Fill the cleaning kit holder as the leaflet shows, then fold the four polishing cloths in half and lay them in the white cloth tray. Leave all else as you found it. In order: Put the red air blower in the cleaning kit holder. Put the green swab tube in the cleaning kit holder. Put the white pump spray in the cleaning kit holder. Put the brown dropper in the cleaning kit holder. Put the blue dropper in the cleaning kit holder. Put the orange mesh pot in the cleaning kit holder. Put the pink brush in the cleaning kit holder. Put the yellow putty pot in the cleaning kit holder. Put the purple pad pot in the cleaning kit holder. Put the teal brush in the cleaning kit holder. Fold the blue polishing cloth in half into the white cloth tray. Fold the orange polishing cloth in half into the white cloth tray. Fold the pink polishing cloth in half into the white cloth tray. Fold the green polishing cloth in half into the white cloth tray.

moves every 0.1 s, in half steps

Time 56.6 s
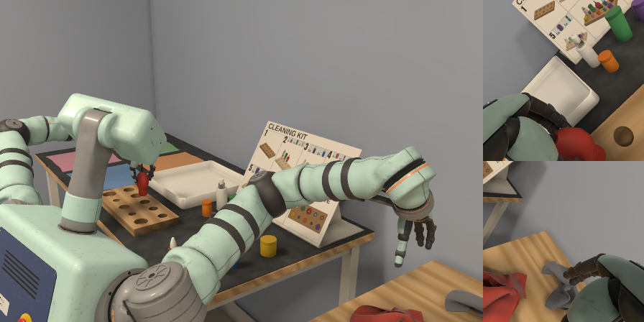C518 R579603442500600500569500573081t513490603i518589604m503590605e514586465 L420632610500600499422499438032t513484604i517440605m504440605e354578542

L491530527
L496526510
L498516500
hold
L499498494
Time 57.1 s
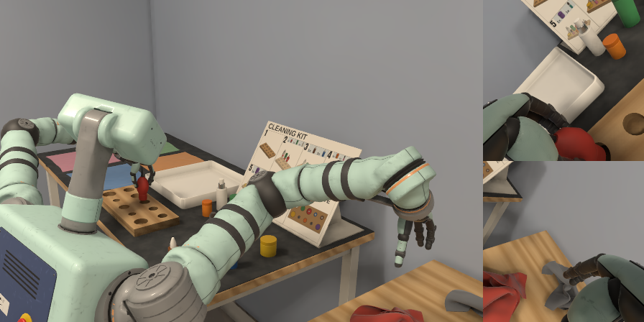C518 R579604442500600500569500573081t513490603i518589604m503590605e514586465 L419639615500600500422500438032t513484604i517440605m504440605e357579544

hold
hold
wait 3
L501494494
hold
L499494494
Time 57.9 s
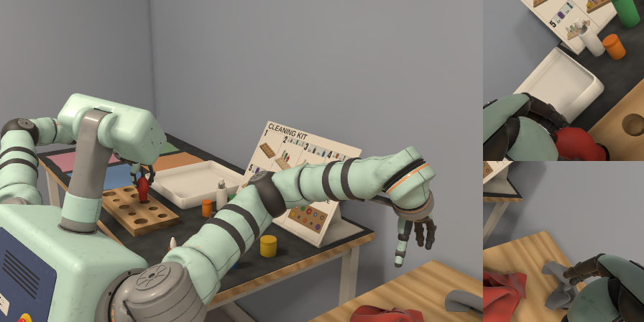C518 R579604442500600500569500573081t513490603i518589604m503590605e514586465 L420639614500600500422500438032t513484604i517440605m504440605e357579544

hold
hold
L501496496
L502498498
L502500498
L501500496
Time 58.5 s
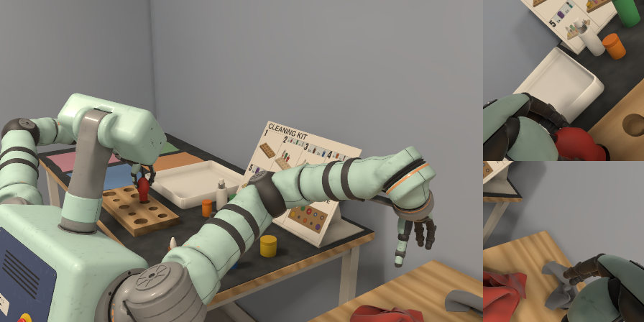C518 R579604442500600500569500573081t513490603i518589604m503590605e514586465 L420639615500600500422499438032t513484604i517440605m504440605e358579544

L501500494
L499500494
L499500496
L499500496
L501500496
